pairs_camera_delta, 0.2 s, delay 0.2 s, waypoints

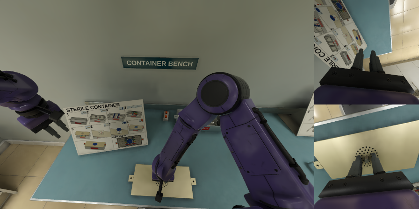R 26 381 593, 0 69 72, -100 -3 3, 30. L -378 105 455, 0 70 72, -49 63 -61, 22. Base. Camera 1537, 0 -70 -72

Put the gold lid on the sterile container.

R: position x=+0 y=+1 z=+1 rotation rx=+0.1 ry=+0.5 rz=-0.1 grip=-30 | L: position x=+0 y=+0 z=+0 rotation rx=+0.2 ry=-0.1 rz=-0.1 | base forward=+0 left=+0 turn_left=-0.1
